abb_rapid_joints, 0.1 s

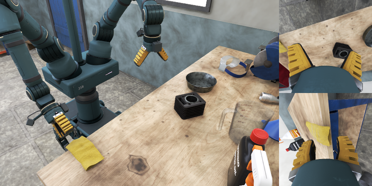R joints 30 20 -9 134 -39 -31 -92, 478 -394 936, 76 -1 -65, -65 0 -76, 54. L joints -20 40 10 75 -25 77 11, 586 -5 1126, 0 0 -100, 43 90 0, 87. Torso joints 97. Camera 1052 -628 1517, -53 62 -58, 76 65 1
T_ROB_R: MoveAbsJ [29.8,20.1,-9.1,133.8,-39.3,-31.1,-91.8], vmax, fine, tool0;
T_ROB_R: g_MoveTo 54.4;
T_ROB_L: MoveAbsJ [-19.6,39.9,10.0,75.0,-24.9,76.5,10.8], vmax, fine, tool0;
T_ROB_L: g_MoveTo 87.2;
Set_torso [97.5];

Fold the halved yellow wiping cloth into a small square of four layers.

T_ROB_R: MoveAbsJ [30.8,21.1,-9.4,134.4,-39.8,-35.3,-92.5], vmax, fine, tool0;
T_ROB_R: g_MoveTo 53.1;
T_ROB_L: MoveAbsJ [-19.6,39.9,10.0,74.9,-24.8,76.6,10.8], vmax, fine, tool0;
Set_torso [96.5];
